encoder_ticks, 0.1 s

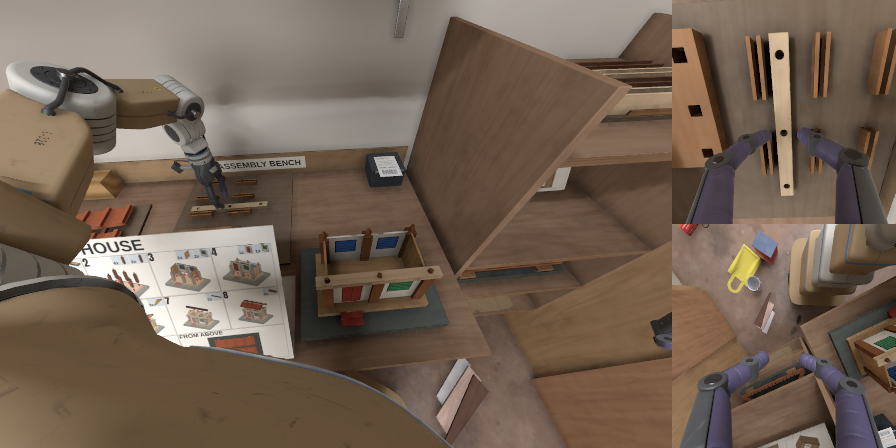R joints 145 45 -112 126 -84 41 76, 293 -294 288, -1 0 -100, 1 100 0, 34, tips 0 -25 146, 0 25 147. L joints 101 53 -130 52 -67 25 -57, 405 579 53, 0 0 -100, 86 51 0, 30, tips 0 24 146, 0 -23 147. Torso joints 536. Base. Head 25 50. Camera 89 34 550, 58 27 -77, 42 -91 0
3697,2557,778,3479,1095,2513,2916,34,0,-25,146,0,25,147,3192,2647,564,2638,1288,2327,1395,30,0,24,146,0,-23,147,536,0,0,2048,2332,2617

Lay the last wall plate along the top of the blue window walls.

3697,2557,778,3479,1095,2513,2916,34,0,-26,146,0,25,147,3165,2655,576,2644,1314,2313,1409,30,0,24,146,0,-23,147,536,0,0,2048,2330,2617
